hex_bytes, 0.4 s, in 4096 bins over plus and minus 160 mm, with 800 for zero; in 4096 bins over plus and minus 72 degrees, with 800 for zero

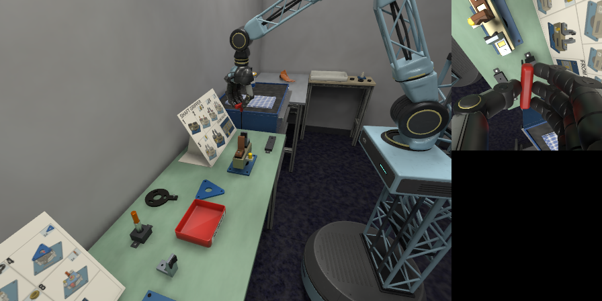R 58 367 1008, -1 100 9, -69 -8 72, 12, tips 0 -19 175, 30 17 178, 0 17 177, -30 16 178. Camera 1511, -2 53 85, 100 4 0

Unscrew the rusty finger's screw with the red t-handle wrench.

A665DC55282F7C3AF2FFF800800800800800800800800800800800800
